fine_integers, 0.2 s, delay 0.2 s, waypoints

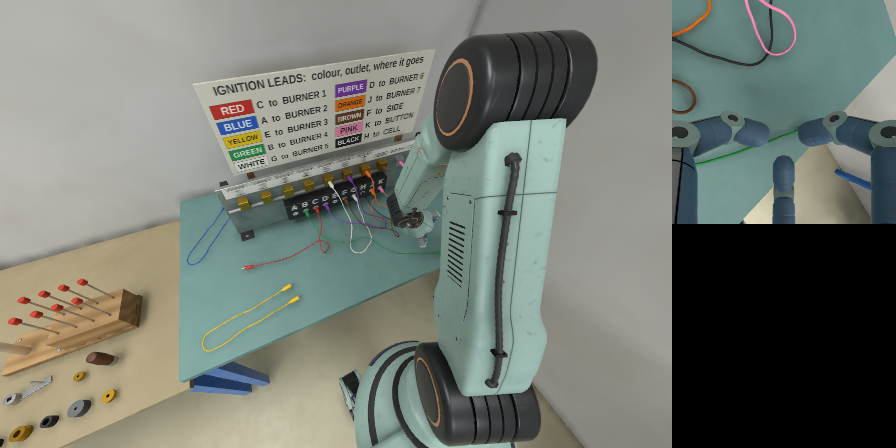R 353 -276 932, 11 -61 -78, -87 -44 22, 26, tips 0 -21 132, 18 10 133, -18 10 132. Base. Camera 40 181 1547, 57 -24 -78, -38 -92 0
35284,-27583,93171,22327,-12632,5655,2604,0,-2119,13224,1837,1027,13262,-1812,1026,13226,0,0,0

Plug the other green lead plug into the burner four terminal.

29751,-31782,87671,21022,-15670,3457,2611,0,-2180,13222,1766,970,13231,-1863,1064,13193,2,33,0
